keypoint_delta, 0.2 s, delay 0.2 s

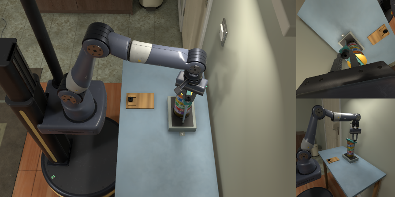R 171 1014 656, 1 100 0, -91 1 42, 25. Base. Camera 1284, 1 84 54, 100 -1 0

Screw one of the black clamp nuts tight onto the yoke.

R499501499466500486531499515 B500500500
